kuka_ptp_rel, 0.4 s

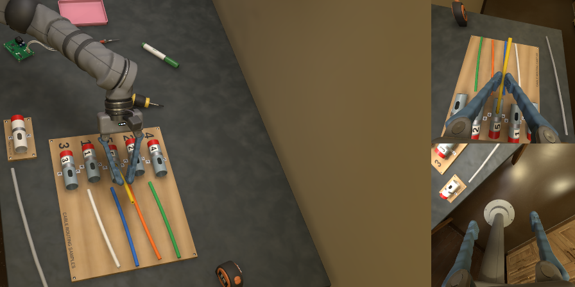R joints 104 19 -90 109 -111 110 -144, 416 0 1063, 0 0 -100, 32 -95 0, 124. L joints 57 35 -39 67 95 -82 -5, 750 267 931, 46 -43 -78, -68 -73 0, 5. Camera 1106 -354 2071, -16 59 -79, 84 50 20

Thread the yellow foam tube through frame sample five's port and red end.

L: PTP_REL {A1 -0.27, A2 1.19, A3 -2.28, A4 0.29, A5 0.07, A6 -4.05, A7 2.58}
L: GRIP(0.1)
